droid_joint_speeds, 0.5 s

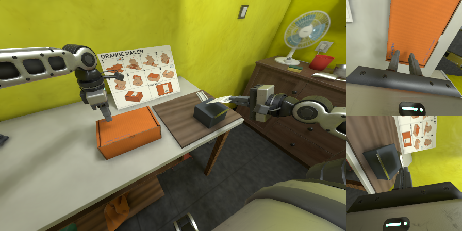R joints 105 127 -113 133 83 -20 -98, 369 -417 175, 91 16 -37, 37 7 93, 0. L joints 103 9 -108 63 109 -82 -37, 535 39 135, 0 0 -100, -100 -3 0, 26. Torso joints 346. Base. Head -26 42. Camera 115 -36 446, 67 -32 -67, -43 -90 0

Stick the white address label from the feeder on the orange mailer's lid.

[0.29, -0.12, -0.22, 0.04, -0.63, -0.14, 0.61, 1.00, 0.00, 0.00, 0.00, -0.01, 0.00, 0.00, 0.00, 0.77, 0.000, 0.000, 0.000, 0.000, 0.00, 0.00]
